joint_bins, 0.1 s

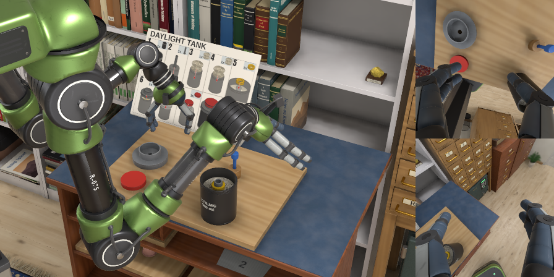R joints 13 0 133 32 -80 92, 571 -299 396, 69 -31 -66, -41 -91 0, 124, tips 0 -71 145, 12 70 146, -12 70 147. L joints -1 12 96 31 -83 130, 571 152 203, -1 1 -100, 57 -82 -1, 81, tips 0 50 146, 12 -49 147, -12 -49 147. Torso joints 825. Camera -373 -1104 1313, 53 61 -59, 75 -66 -1

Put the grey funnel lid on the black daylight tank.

128 128 128 128 128 128 250 128 128 128 128 128 128 128 128 128 135 127 120 130 134 120 166 128 128 128 128 128 128 128 128 128 128
